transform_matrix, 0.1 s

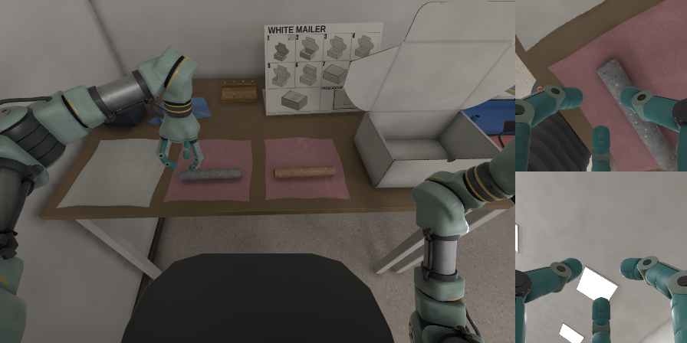R 281 -417 407, -21 -34 92, -19 93 30, 40, tips 0 -28 147, 24 14 147, -24 14 147. L 513 200 85, -14 14 -98, 99 0 -14, 39, tips 0 28 146, 24 -14 146, -24 -14 147. Base. Head 0 50. Camera 102 0 538, 64 0 -77, 0 -100 0
right matrix: 0.959 -0.194 -0.208 0.281 0.115 0.933 -0.340 -0.417 0.260 0.302 0.917 0.407; gripper: 0.040; thumb: 0.000 -0.028 0.147; index: 0.024 0.014 0.147; middle: -0.024 0.014 0.147
left matrix: 0.023 0.990 -0.138 0.513 0.990 -0.003 0.142 0.200 0.140 -0.140 -0.980 0.085; gripper: 0.039; thumb: 0.000 0.028 0.146; index: 0.024 -0.014 0.146; middle: -0.024 -0.014 0.147
base: 0.000 0.000 0.000
head: 0.001 0.873

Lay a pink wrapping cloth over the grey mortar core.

right matrix: 0.978 -0.206 -0.032 0.322 0.192 0.949 -0.249 -0.377 0.082 0.237 0.968 0.408
left matrix: 0.023 0.990 -0.138 0.513 0.990 -0.003 0.142 0.201 0.141 -0.140 -0.980 0.085; gripper: 0.040; index: 0.025 -0.014 0.146
